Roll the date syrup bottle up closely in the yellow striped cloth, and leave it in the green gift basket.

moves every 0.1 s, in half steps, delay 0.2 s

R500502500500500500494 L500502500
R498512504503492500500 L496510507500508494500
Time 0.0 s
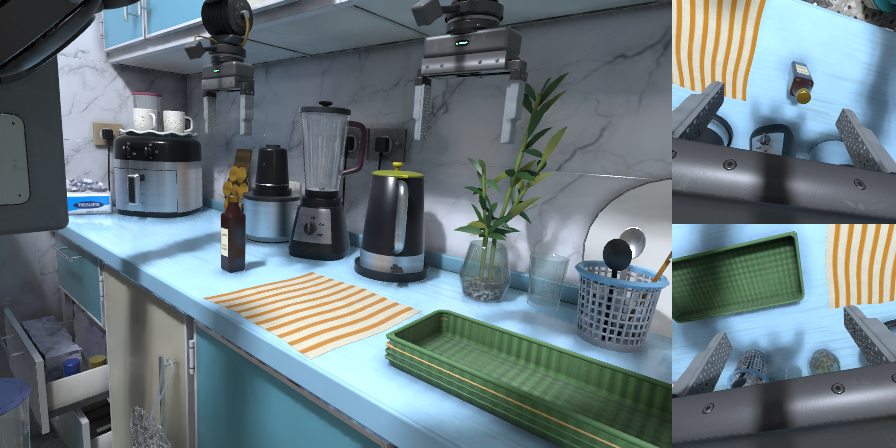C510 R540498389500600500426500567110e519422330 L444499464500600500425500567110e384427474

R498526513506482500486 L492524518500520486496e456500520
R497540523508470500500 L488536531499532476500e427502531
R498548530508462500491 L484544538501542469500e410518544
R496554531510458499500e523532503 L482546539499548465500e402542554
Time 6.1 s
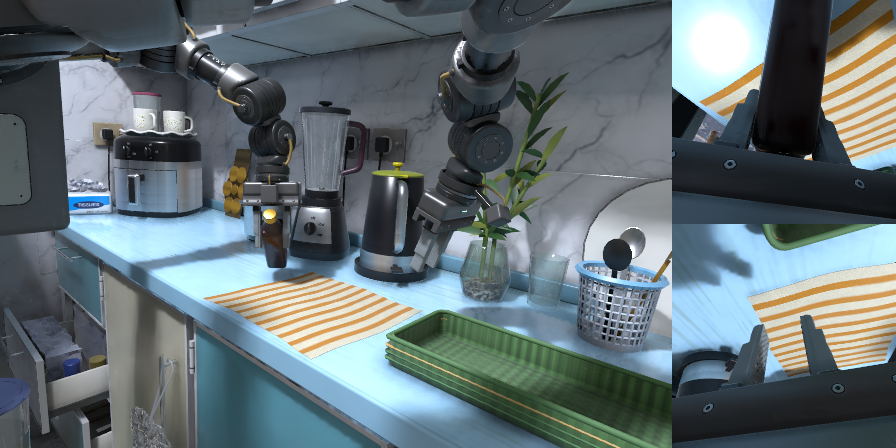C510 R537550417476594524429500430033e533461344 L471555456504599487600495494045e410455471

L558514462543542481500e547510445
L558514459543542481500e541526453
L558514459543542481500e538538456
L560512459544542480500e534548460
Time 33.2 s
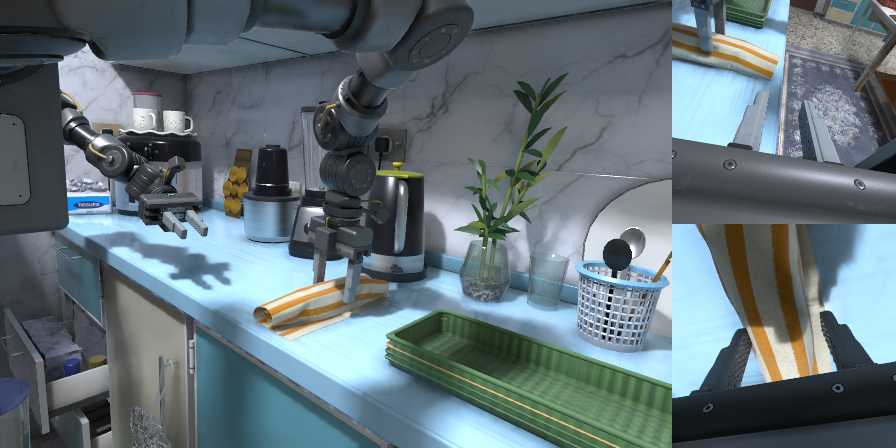C510 R501567428496600504570505429061e517465376 L435545441567531433429499429031e333491496

R503504497503500503500
R500500500512500513500
R499498501525500526500
R497494503539500538500
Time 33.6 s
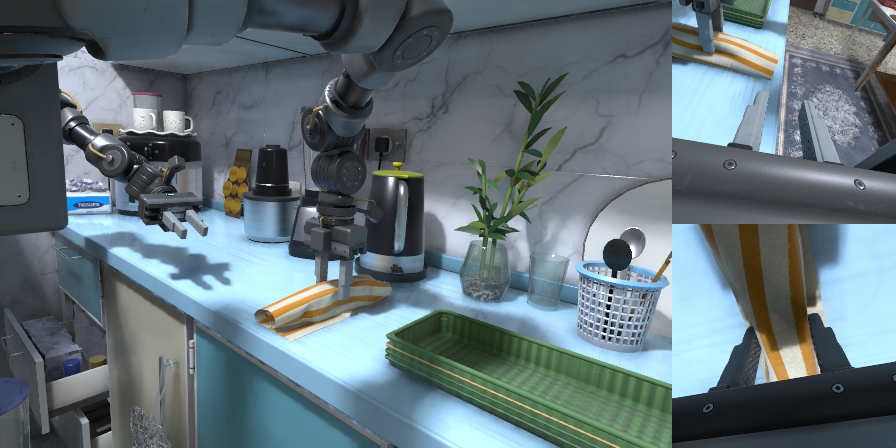C510 R500568428499600501571501429046e515465378 L435545441567531433429499429031e333491496

R497494500546500545500
R499494501551500551500e571558366
R499496501551500551500
R497500503548500548500
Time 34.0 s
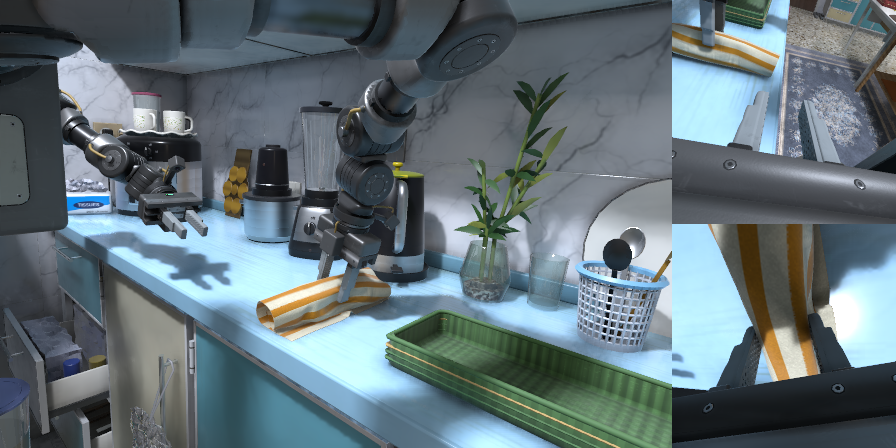C510 R500566429480596520568528432046e529471359 L435545441567531433429499429031e333491496

R497500503544500544500
R500502503537500536500
R501502501526500525510
R500500500515500513506
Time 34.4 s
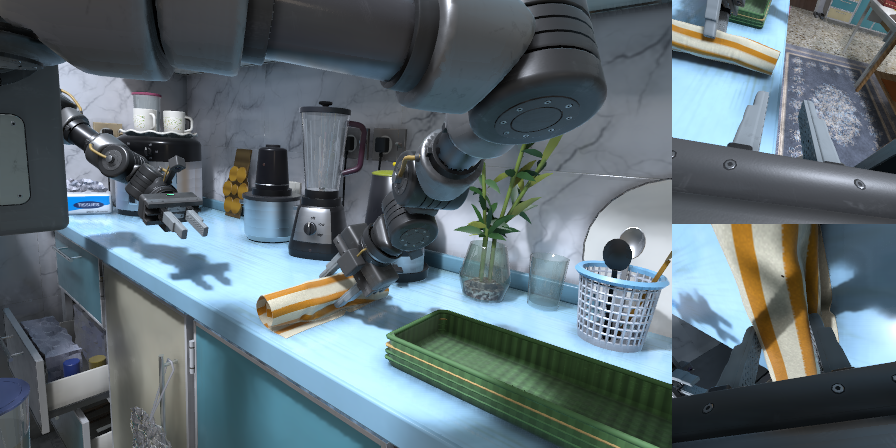C510 R500566429448568552548574452046e537487337 L435545441567531433429499429031e333491496

hold
hold
R501502499499502501508
R510498490
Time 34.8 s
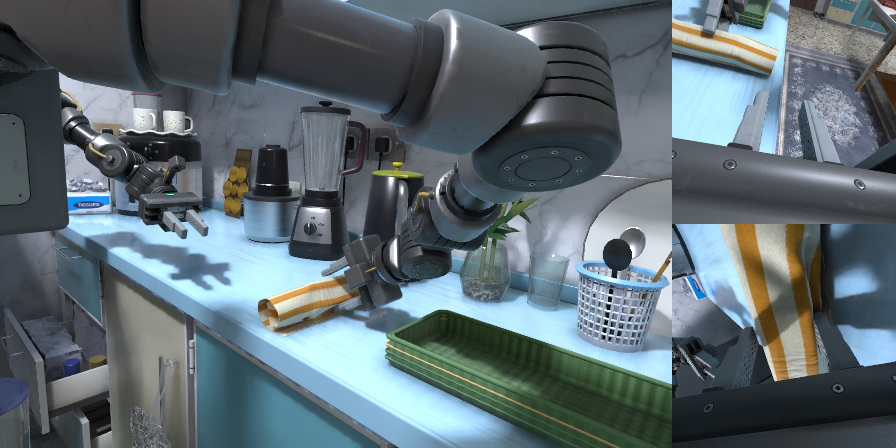C510 R500566429441554560539584462052e537495332 L435545441567531433429499429031e333491496

R517494481500500500514
R523492475
R525492474494500494514
R525486474478500480500
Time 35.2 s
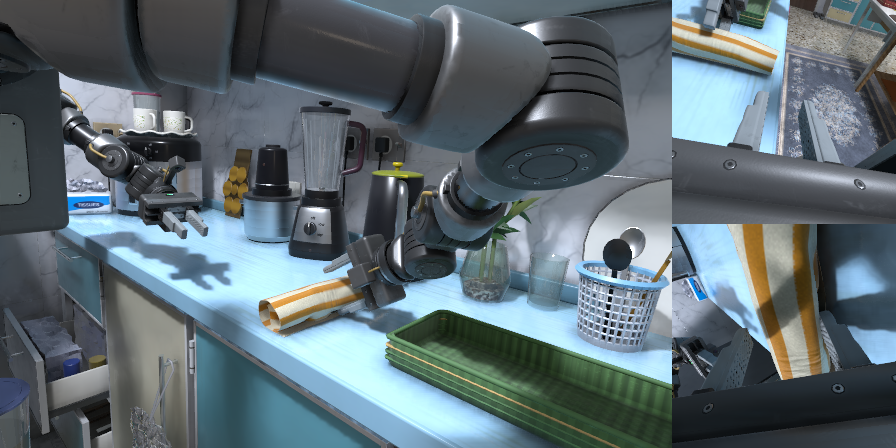C510 R502565427441554560538584462067e537494329 L435545441567531433429499429031e333491496

R517482481461500462505e503396538
R497492503449498449500e486390593
R481508521442498442500e463396643
R475526523442500442500e436418668
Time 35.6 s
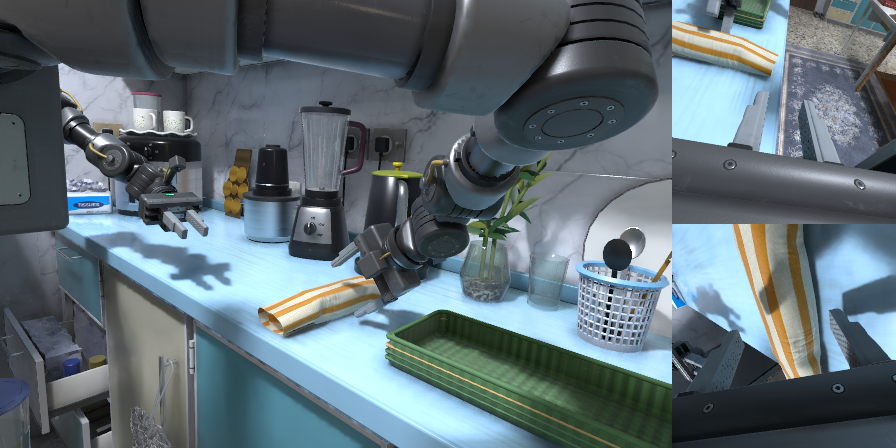C510 R507562422449569552548573451085e538483330 L435545440567531433429499429031e333491496

R482528522445500445490e412434677
R490530512452500452500
R494522506463500461500
R497512500479500475500
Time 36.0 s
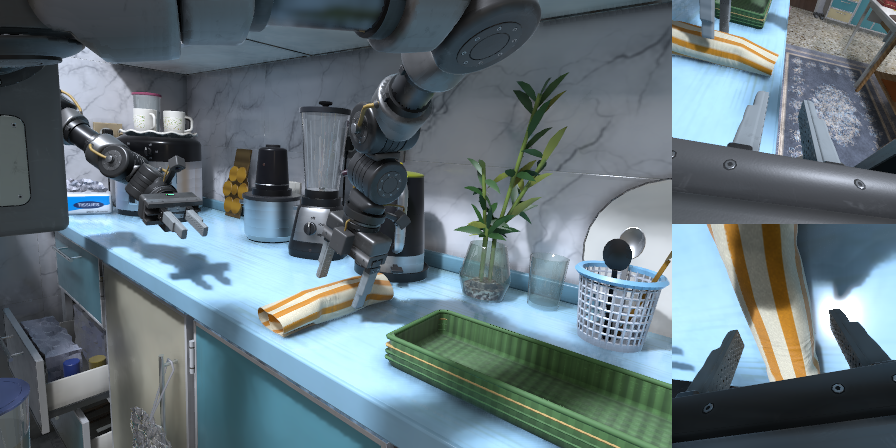C510 R503565426482597517568525431085e527467361 L435545441567531433429499429031e333491496

R500506500
R501504499499500499500
hold
R500502500
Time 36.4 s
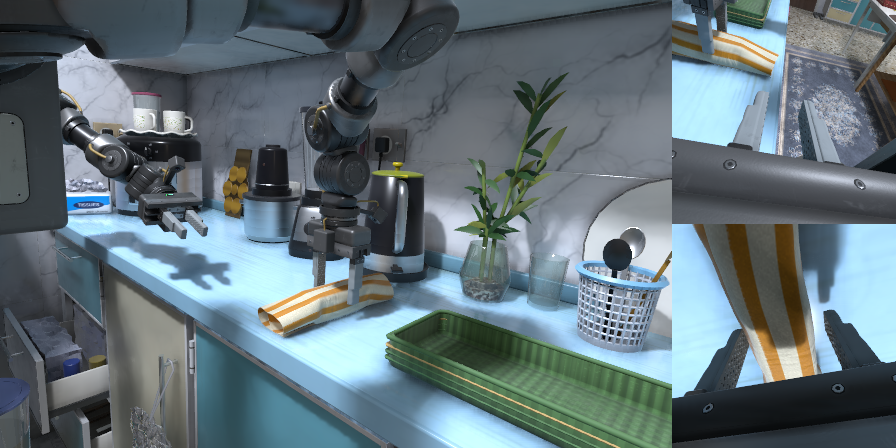C510 R502568427500600500570500429075e516464377 L435545441567531433429499429031e333491496

hold
hold
hold
hold
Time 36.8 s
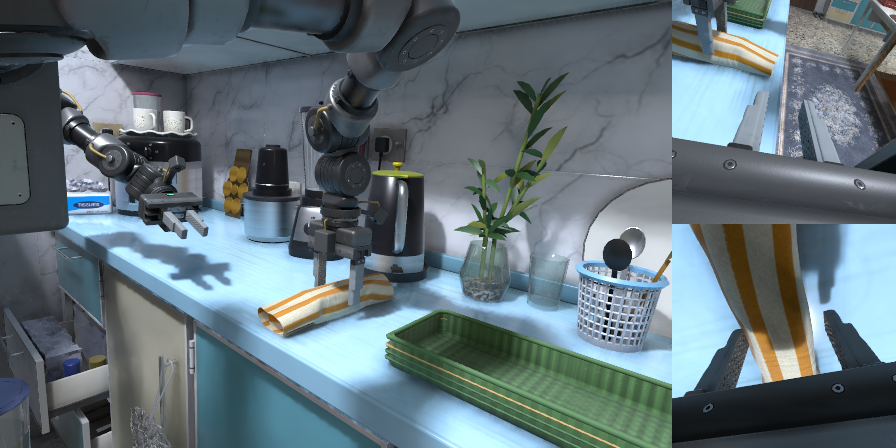C510 R502568426500600500570500429075e516465377 L435545441567531433429499429031e333491496

R500502500500500500460
R500502500500500500460
R500502500500500500460
R500502500500500500468
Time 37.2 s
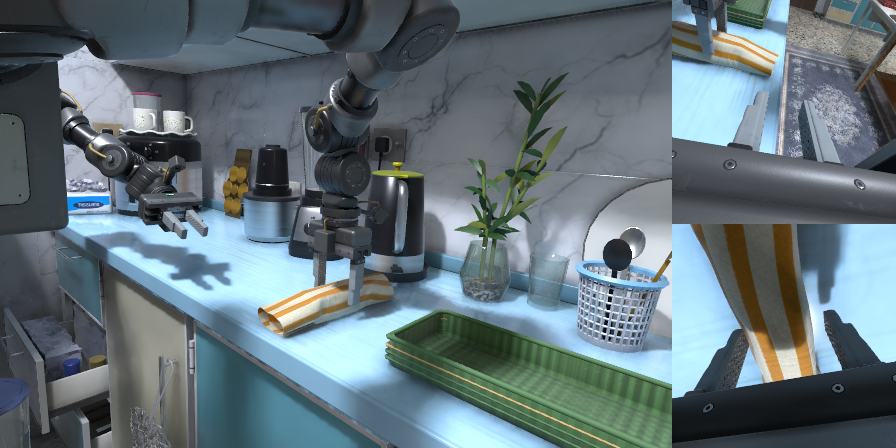C510 R502568427500600500570500429075e516465377 L435545441567531433429499429031e333491496

hold
hold
R500500500503500503500
R497498503512500513500
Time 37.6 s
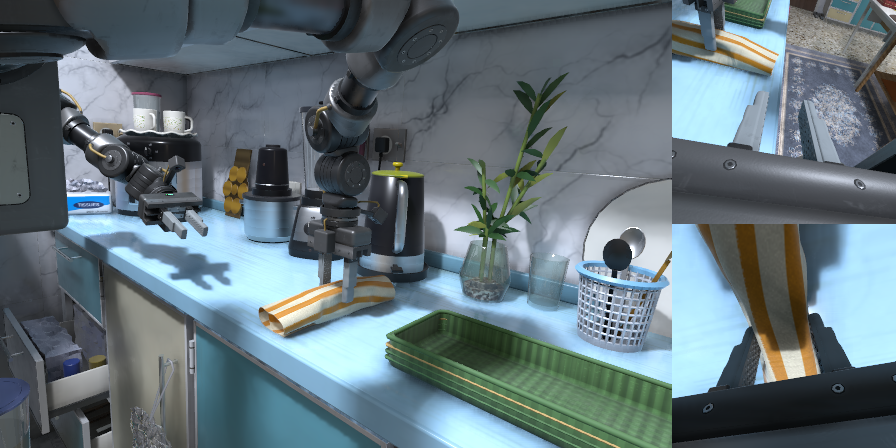C510 R502568427500600500570500429047e516465377 L435545441567531433429499429031e333491496

R496496504525500526500
R496492501539500538500
R496490501546500545500
R499492501550500549500
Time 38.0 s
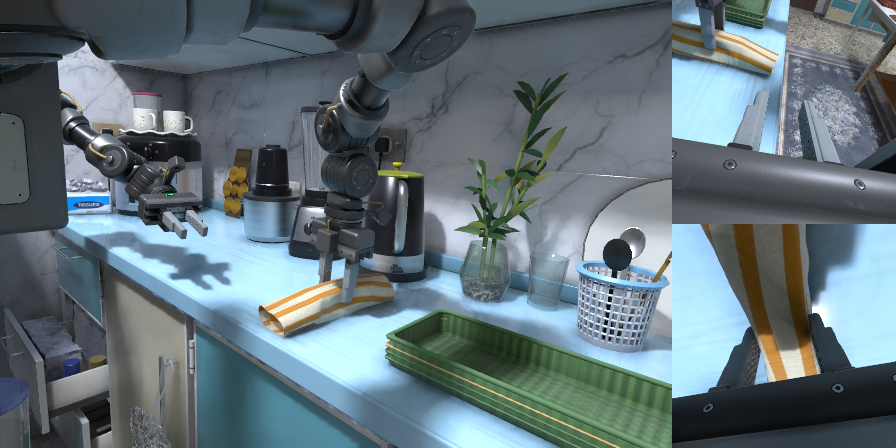C510 R502568427494600506570508429047e521466371 L435545441567531433429499429031e333491496

R498496504551500551500e551572377
R497498503550500549500
R497500503544500544500
R499500501536502535500
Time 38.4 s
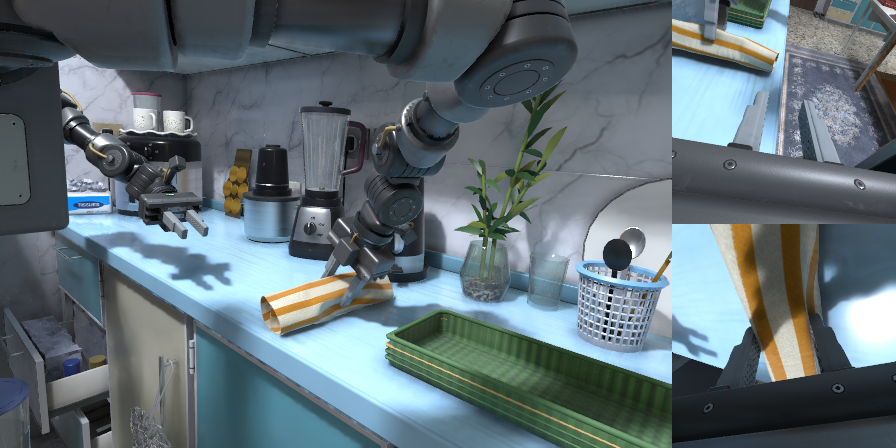C510 R501566428460582540558557442047e535479345 L435545441567531433429499429031e333491496

R499500501526502525510
R499500501514500512506
hold
hold
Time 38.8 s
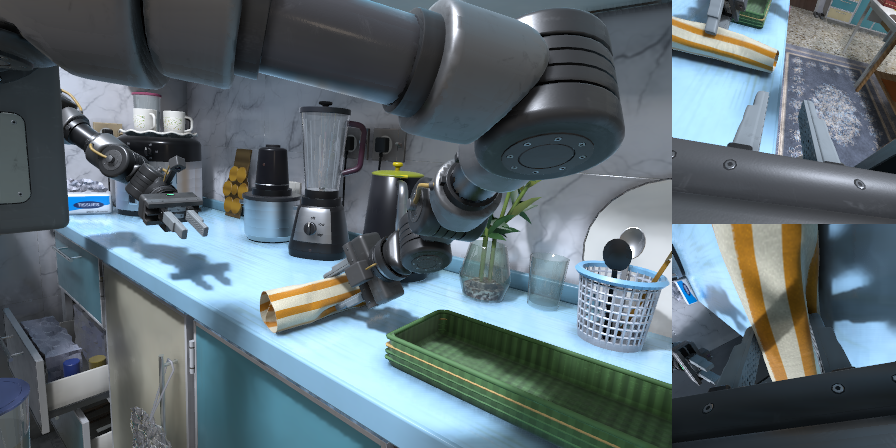C510 R501566428443559558541581458047e537493331 L435545441567531433429499429031e333491496

R500502497499500501507
R509498489
R519494482500500500513
R523494475
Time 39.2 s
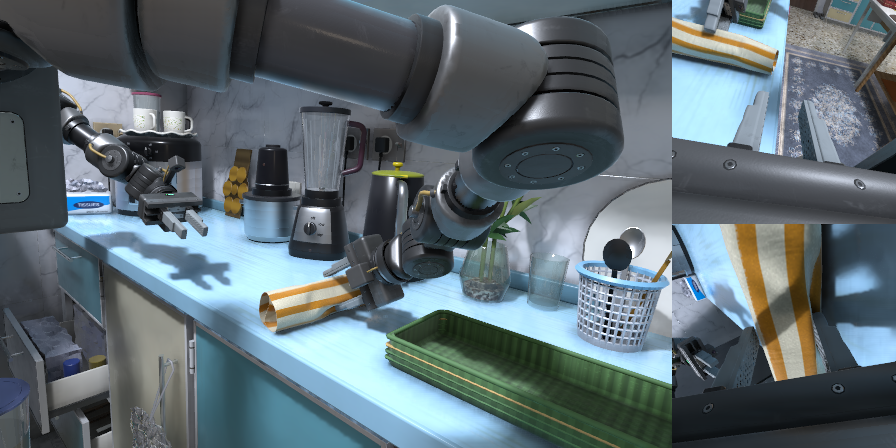C510 R501566428441554560539584462053e537494331 L435545441567531433429499429031e333491496

R526494472494500494526
R526486472478500480500
R519482482463500464505e503400535
R497492503450500451500e488390589
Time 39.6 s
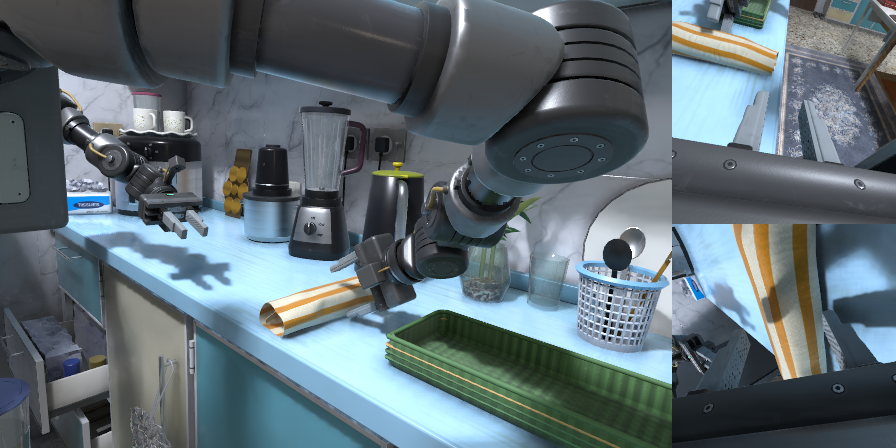C510 R505564423442556559540583460079e538492327 L435545441567531433429499429031e333491496

R480510519442500442500e463396643
R474522525441498441500
R481530521445500445490
R490530512452500452500
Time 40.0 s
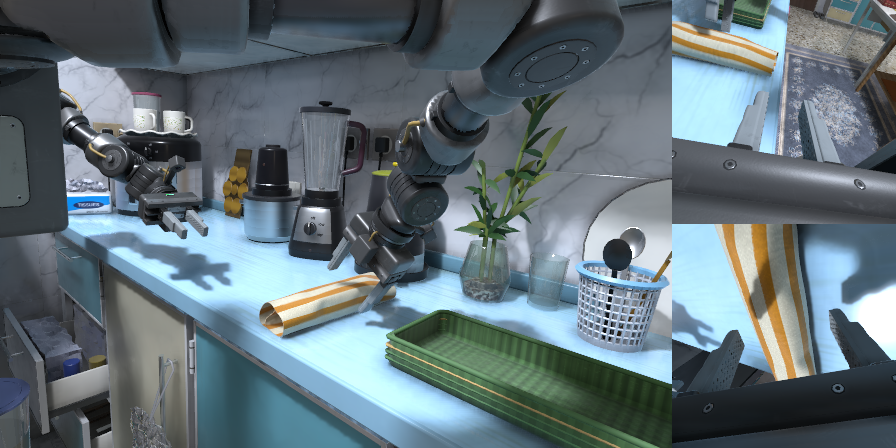C510 R506562423464586536560551439084e535473343 L435545440567531433429500429031e333491496

R496522507463500461500
R499512501478500477500
hold
hold
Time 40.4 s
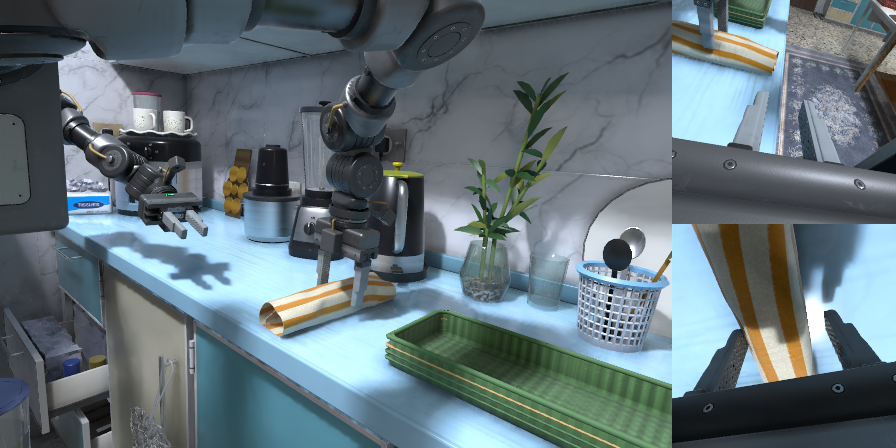C510 R503567426496600504570505429074e519465373 L435545441567531433429499429031e333491496

hold
hold
hold
hold
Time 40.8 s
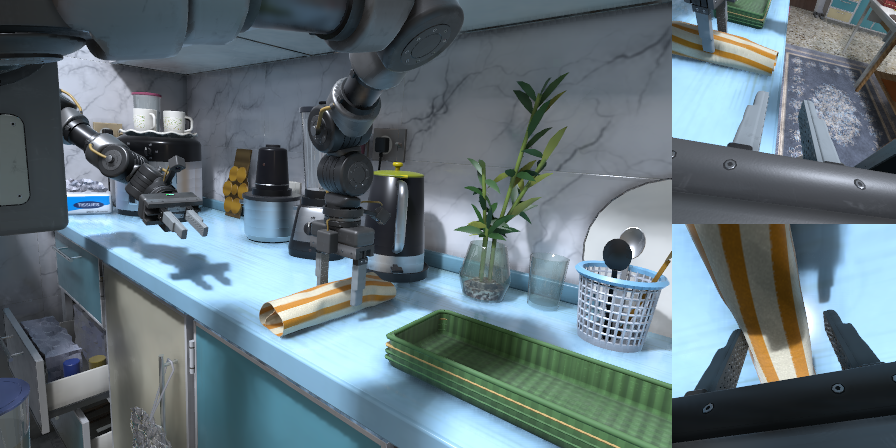C510 R503568426500600500570500429074e516465376 L435545441567531433429499429031e333491496

hold
hold
R501502499500500500460
R500502500500500500460
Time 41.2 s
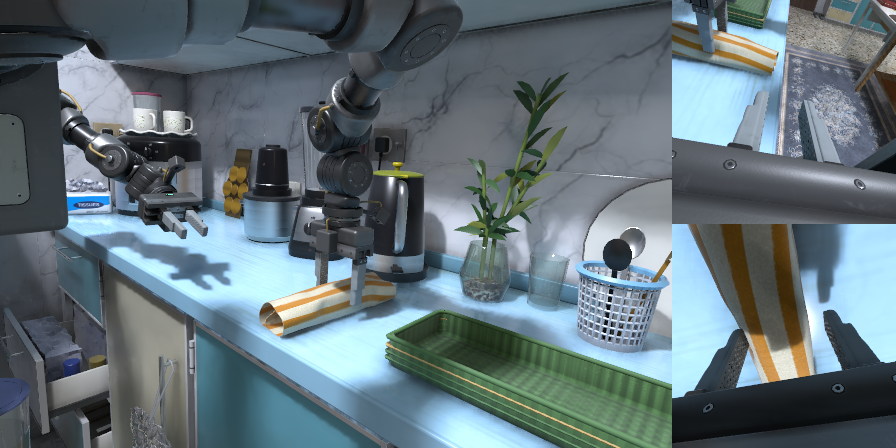C510 R503568426500600500570500429074e516465376 L435545441567531433429499429031e333491496

R500502500500500500460
R499502499500500500462
hold
hold
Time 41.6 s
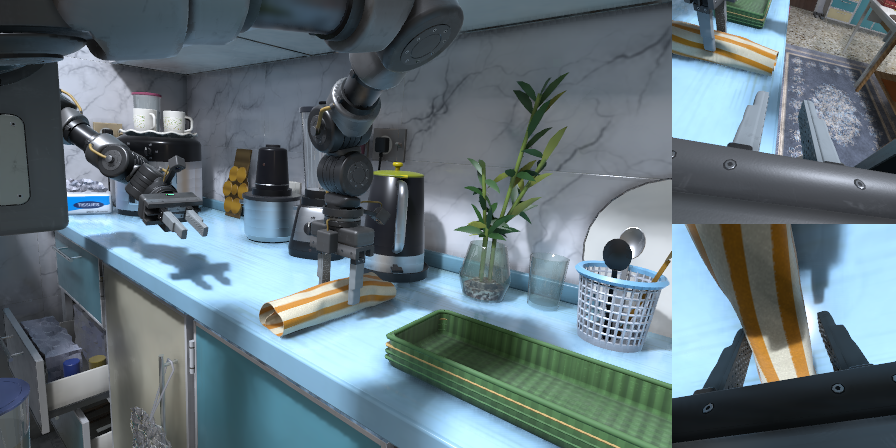C510 R503568426500600500570500429057e516465376 L435545441567531433429499429031e333491496

R499502501506500506500
R496498504515500516500
R493494507529500528500
R493492507541500541500
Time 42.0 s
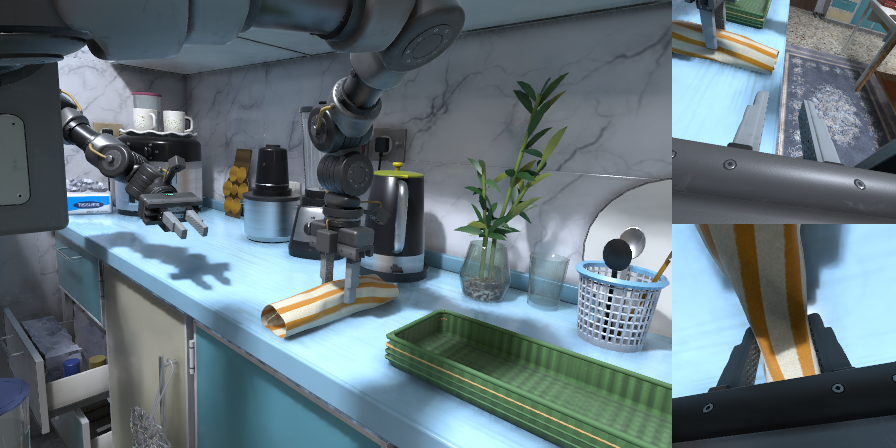C510 R503568426498600502570502429046e517465375 L435545441567531433429499429031e333491496

R494492503548500548500e572544373
R497494503551500551500
R496496504550500549500
R496498504548500548500
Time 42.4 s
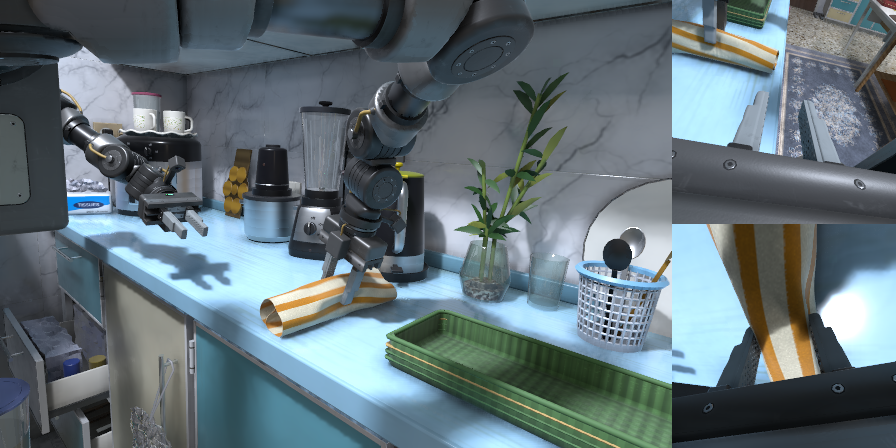C510 R502566427473593527565538434046e531471355 L435545441567531433429499429031e333491496

R496500504541500541500
R498502504533500532500
R499500501522500520510
R499500501511500509506
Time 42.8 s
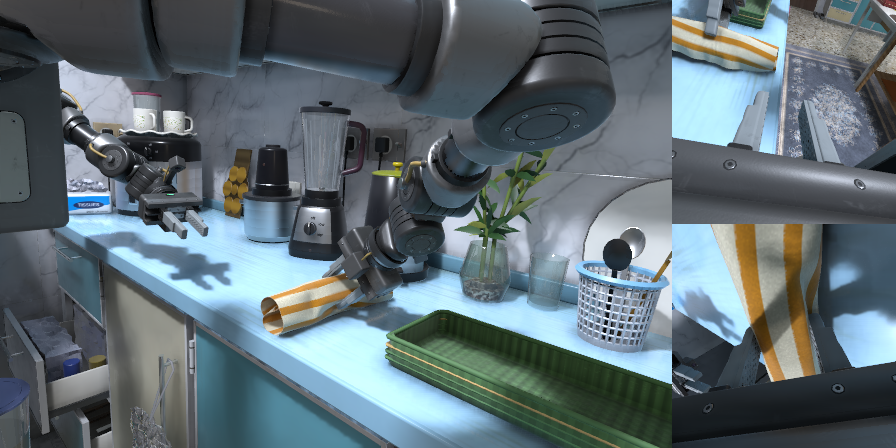C510 R501566428446565554546576453046e537488335 L435545441567531433429499429031e333491496

hold
hold
R503502494499500501507
R512496486
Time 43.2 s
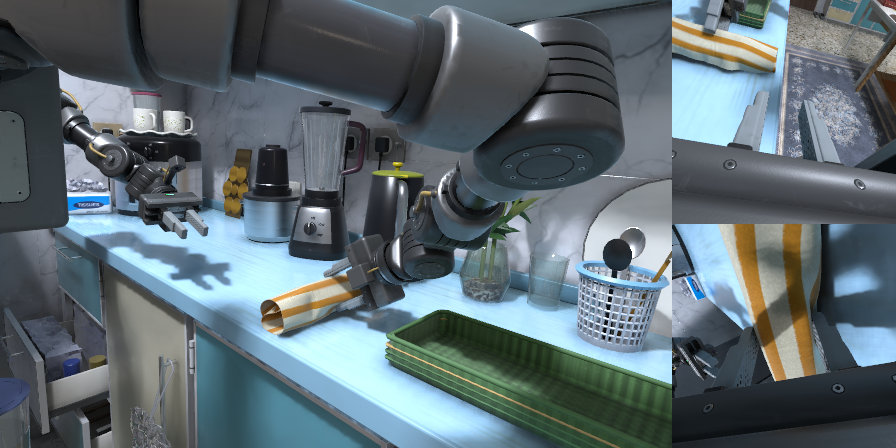C510 R501566428441554560539584462053e537494331 L435545441567531433429499429031e333491496

R520492478500502500514
R523494475
R526492472490500490514
R526484475472498474500
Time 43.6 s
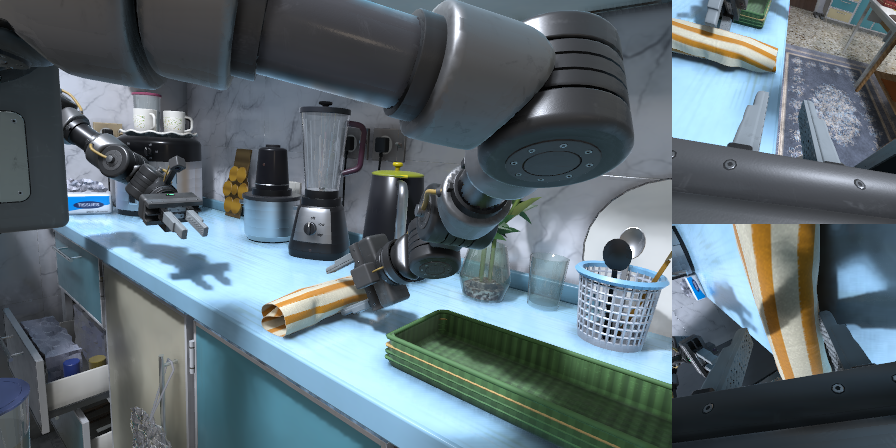C510 R503565426441554560538584461067e537493328 L435545441567531433429499429031e333491496

R512484489457498458504e502396554
R490496510448500448500e482390606
R477514522443500443500e455402653
R478526524442500442500
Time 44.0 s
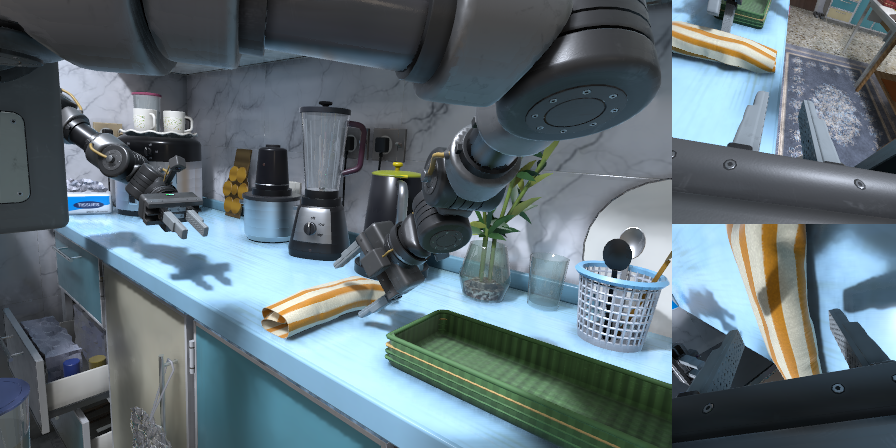C510 R508562421448568552548574452084e538481331 L436545440567531433429499429031e333491496

R485530517446500446490
R491530508453500454500
R496526504467500465482
R499530501483500483500
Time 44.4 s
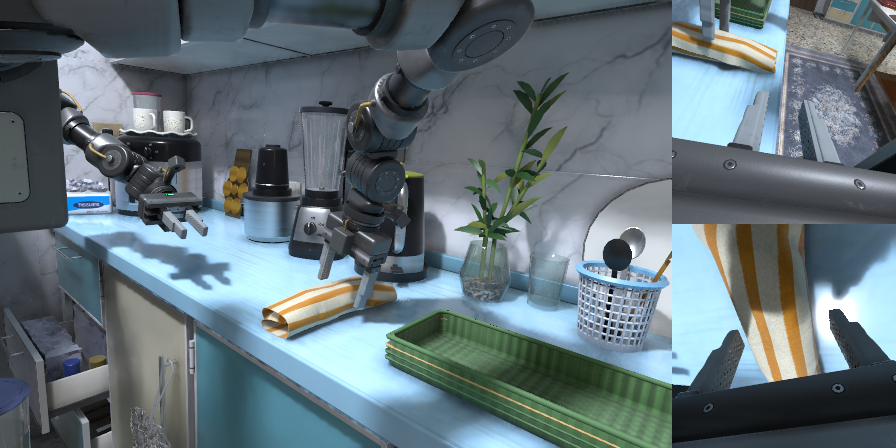C510 R504566425484598515569522431084e526466362 L435545441567531433429499429031e333491496

R501528499494500494464
hold
R501506499
hold
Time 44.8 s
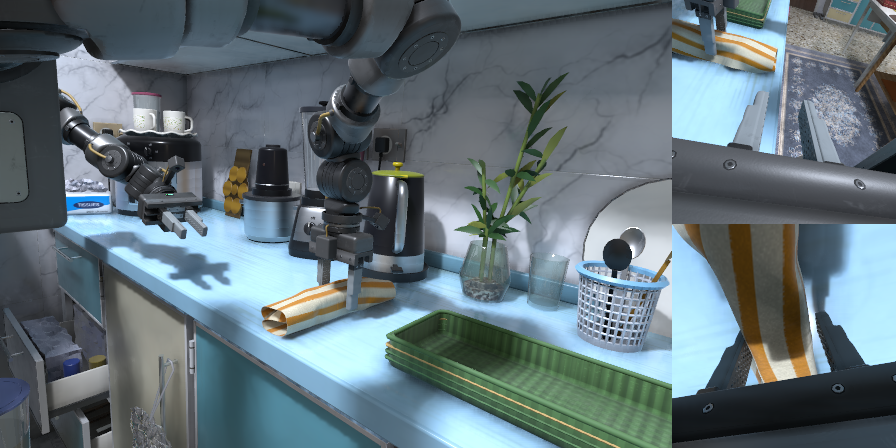C510 R503571426500600500570500429053e517467377 L435545441567531433429499429031e333491496

R499488499
R499460499
R504424499501498499500
R510394490501494499500e502412468
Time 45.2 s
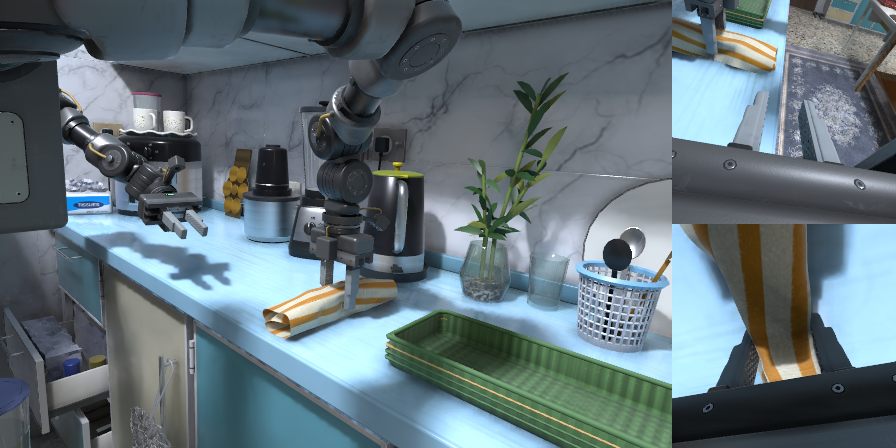C510 R503570426500600500570500429047e517467377 L435545441567531433429499429031e333491496

R526396472500480500500e508412454
R554424449499462501500
R575460431499448501500e542470419
R585486424500442500500e550498414
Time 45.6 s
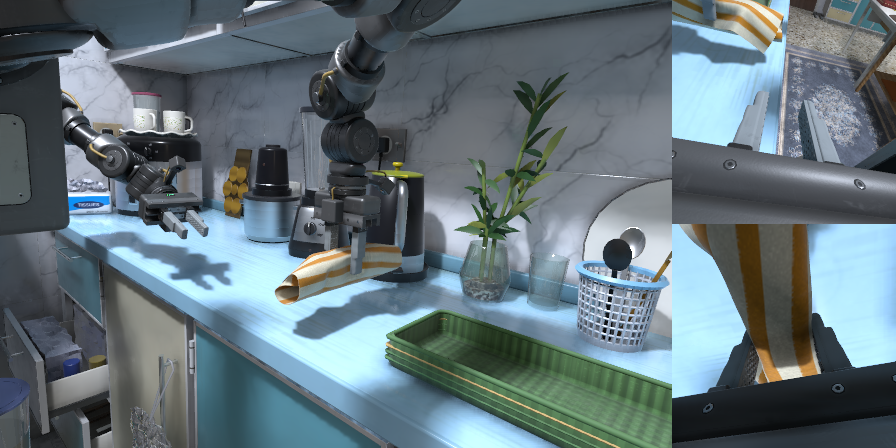C510 R505554425501600501573500431047e518452371 L435545441567531433429499429031e333491496

R587500423500440500500e547510413
R584502426500438500500e543516415
R580500427500438500500
R577498430500438500500e526504426
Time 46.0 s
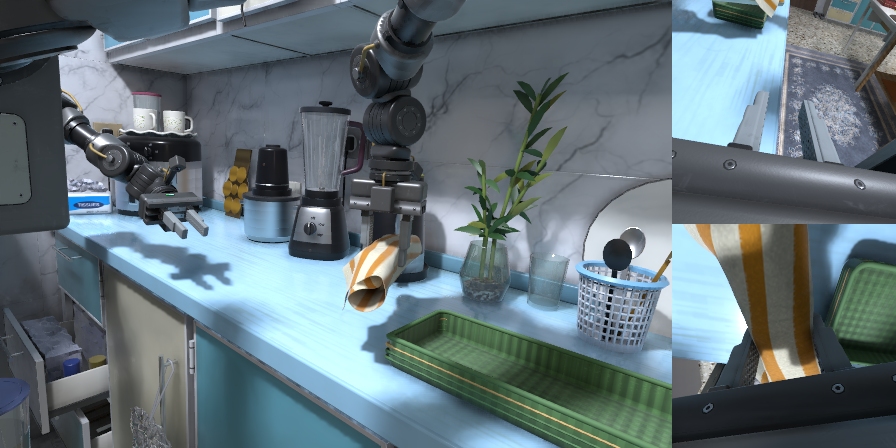C510 R522547409500600500595500468047e527451353 L436545441567531433429499429031e333491496

R578498428500438500500e522506427
R580500427499438499500e517504431
R581500426500438497500e516508432
R583500424501438499500
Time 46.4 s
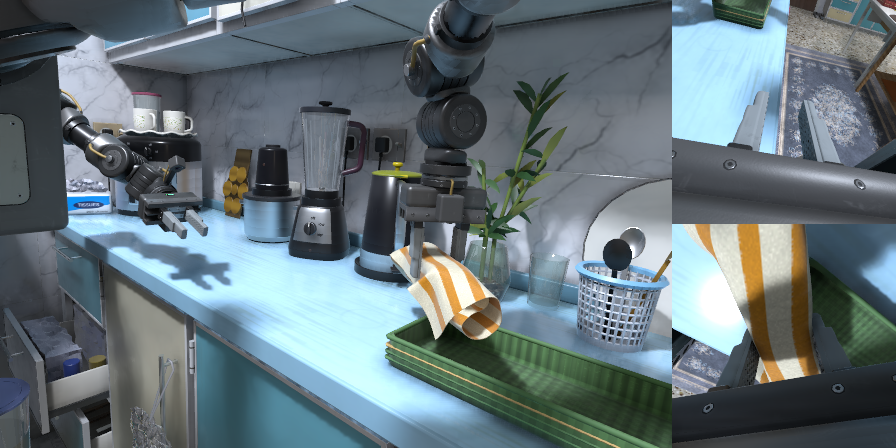C510 R539547393499600500599501512047e534454337 L435545441567531433429499429031e333491496

R584502423500438500500e510512441
R584504426500440500500e507512452
R568518441499452499500
R540536467499472499500
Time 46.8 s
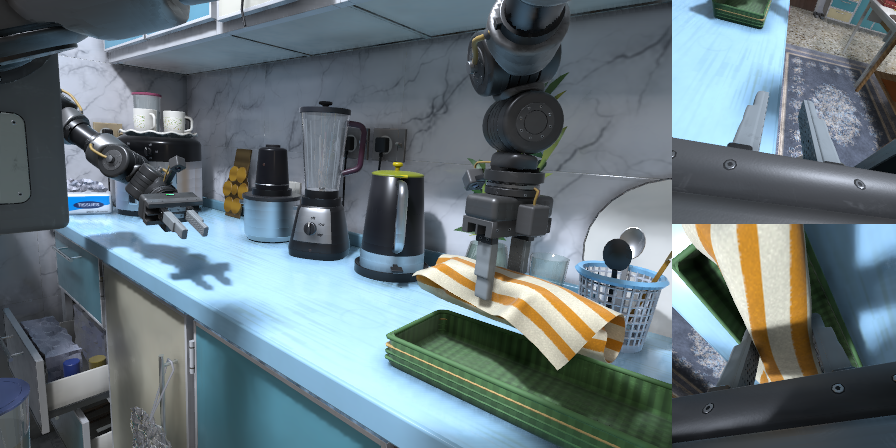C510 R554547380500600501588500548047e537456324 L435545441567531433429499429031e333491496

R516536490499488499500
R503518500
hold
R497498500
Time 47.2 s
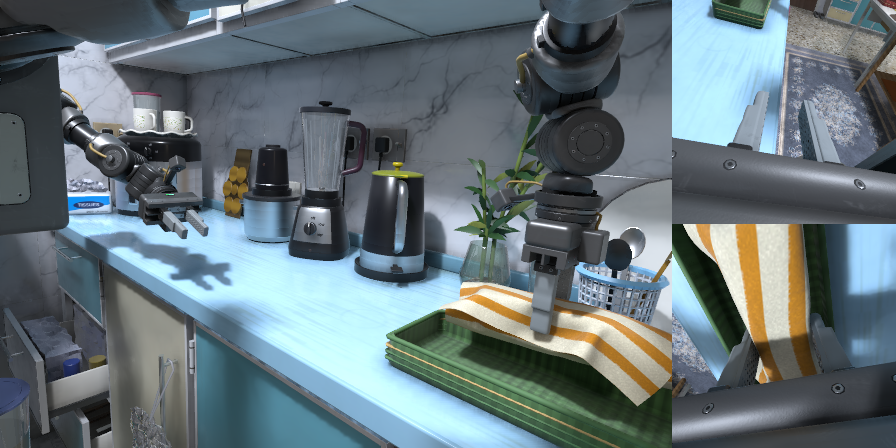C510 R566553369500600500570500571047e538460321 L436545441567531433429499429031e333491496

hold
hold
hold
hold
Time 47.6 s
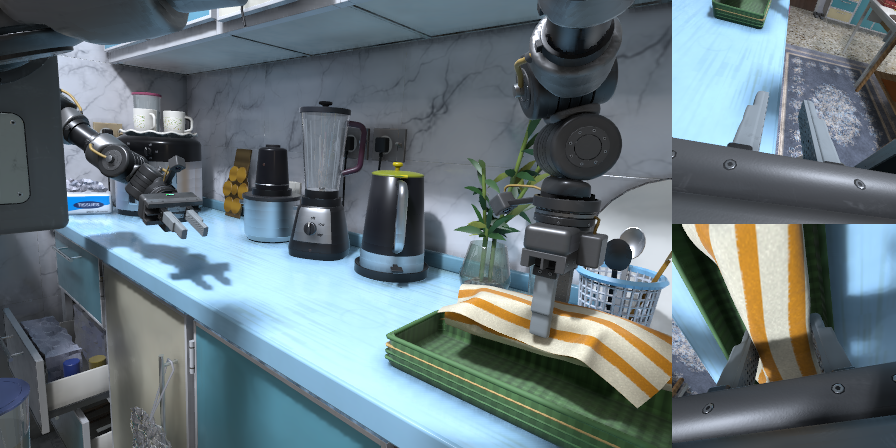C510 R566554369500600500570500571047e538461321 L435545441567531433429499429031e333491496

hold
R494524497e503518492
R492550491e506536486
R488564484
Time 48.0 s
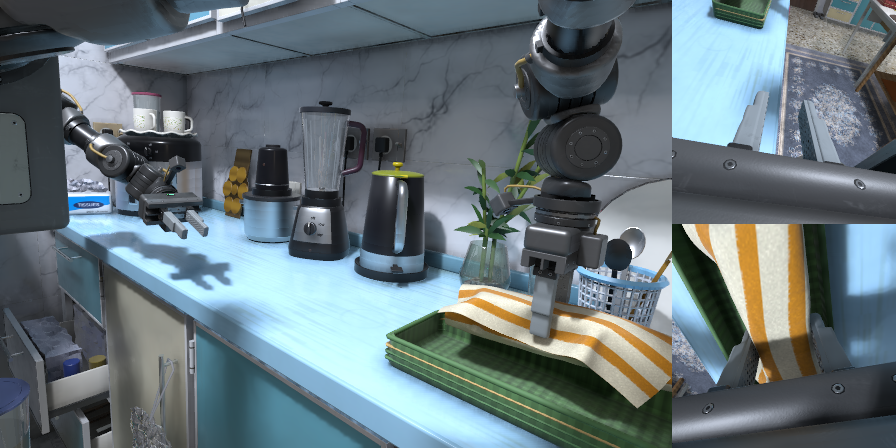C510 R566554369500600500570500571047e538461321 L435545441567531433429499429031e333491496

R486556486
R485548487
R488536490
R492522494
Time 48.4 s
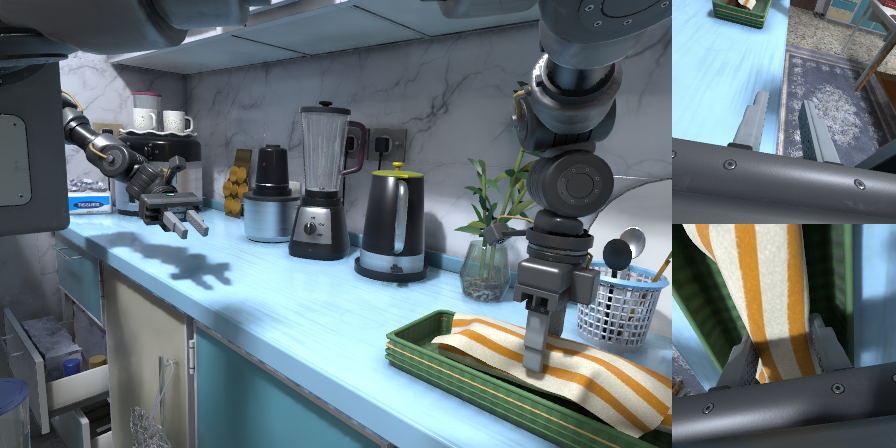C510 R564565367500600500570500571047e539469319 L436545441567531433429499429031e333491496

hold
hold
hold
hold
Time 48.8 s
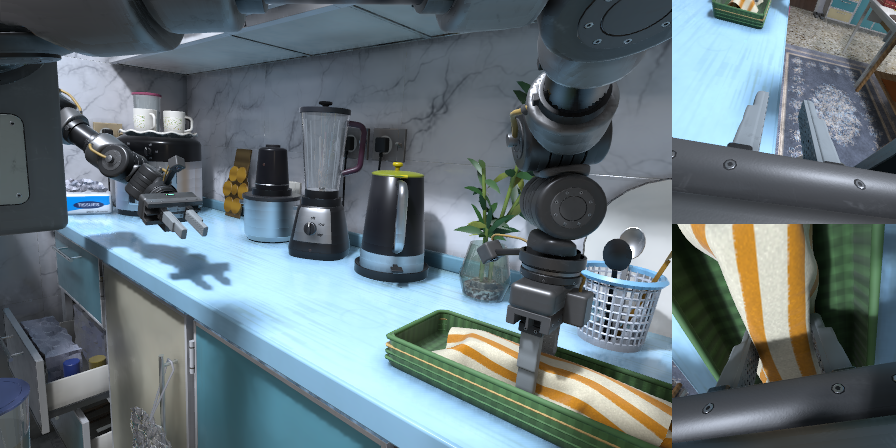C510 R563569366500600500570500571047e539471318 L435545441567531433429499429031e333491496

R499508499500500500523
hold
hold
hold
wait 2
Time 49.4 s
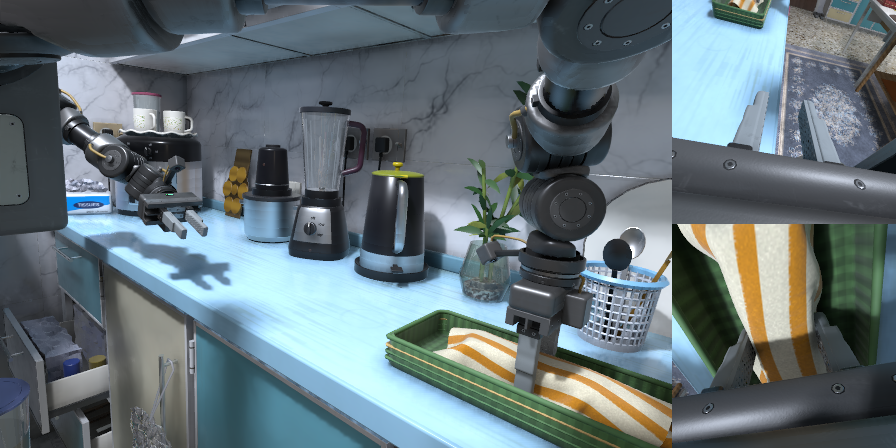C510 R563570366500600500570500571062e539472318 L435545441567531433429499429031e333491496

R500494500
R500472500
R500446500
R500420500
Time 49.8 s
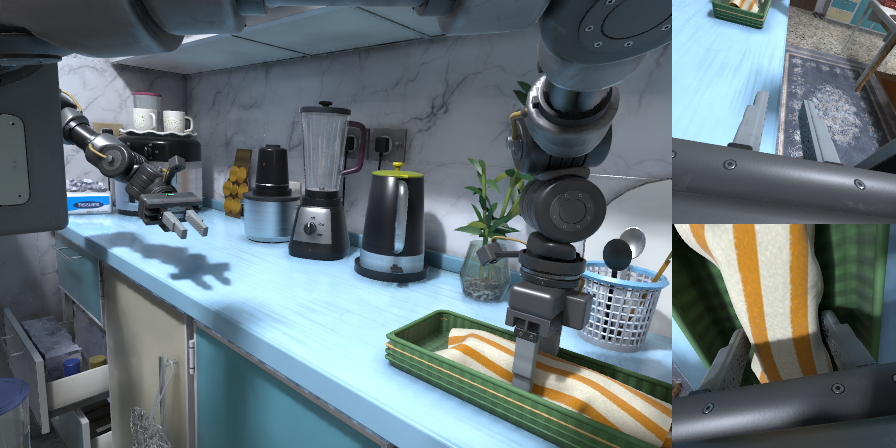C510 R563570366500600500570500571070e539472318 L435545441567531433429499429031e333491496

R499402499
R499396499
R500404500
R500424500
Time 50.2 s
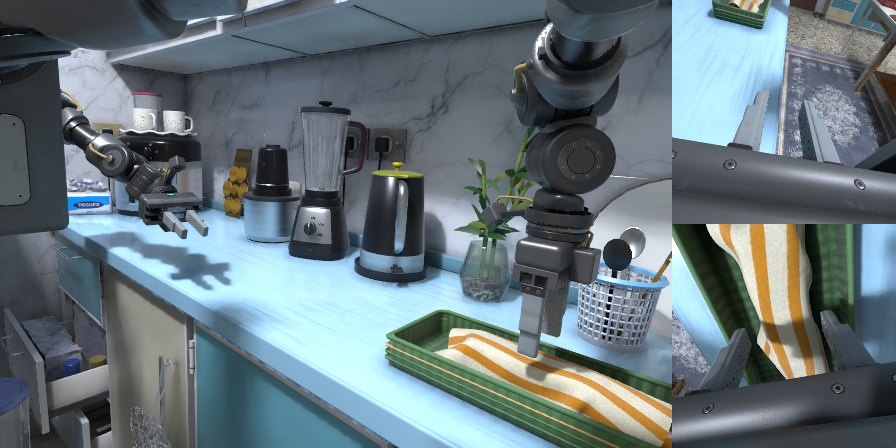C510 R563554366500600500570500571070e538463314 L435545441567531433429499429031e333491496

R500450500
R500476500
R500494500
hold
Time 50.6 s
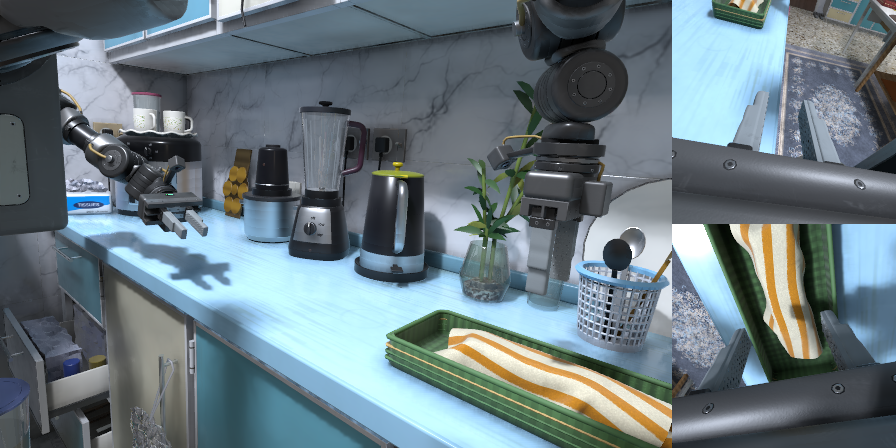C510 R563539365500600500570500571070e536455312 L435545441567531433429499429031e333491496

hold
hold
hold
R500502500
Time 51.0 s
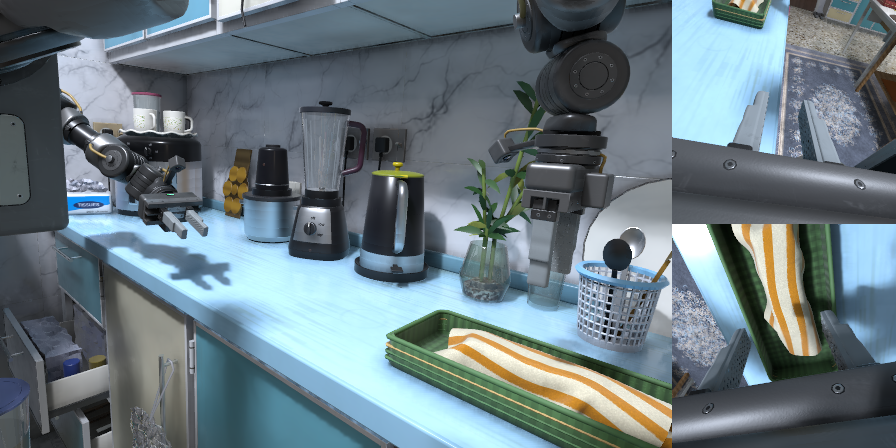C510 R563536365500600500570500571070e536455313 L435545441567531433429499429031e333491496

hold
hold
hold
hold
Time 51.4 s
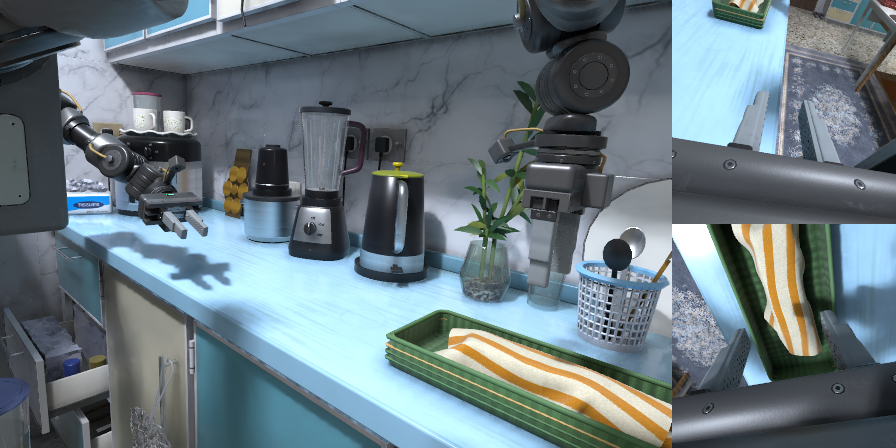C510 R563536365500600500570500571070e536455313 L435545441567531433429499429031e333491496

done
